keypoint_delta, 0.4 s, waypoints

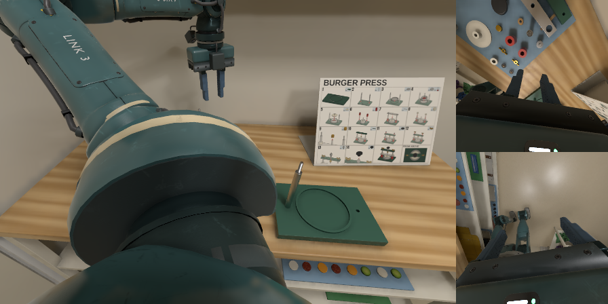R 350 219 -269, 0 100 0, 30 0 -95, 110. L -42 221 528, 1 100 0, 88 -1 47, 36. Base. Head 72 39. Camera 482, 0 64 77, 100 0 0

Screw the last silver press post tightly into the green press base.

R500500500 L481510525477500522519500478
